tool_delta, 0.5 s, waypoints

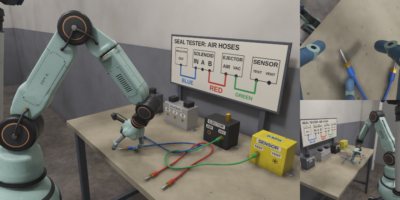R -111 498 922, -42 79 44, 68 -5 73, 89, tips 0 -53 147, 46 26 147, -45 26 147. Base. Camera 1388, 0 32 95, 100 0 0

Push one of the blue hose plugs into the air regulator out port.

R535522525500501500502t500500500i500500500m497502500 B500500500
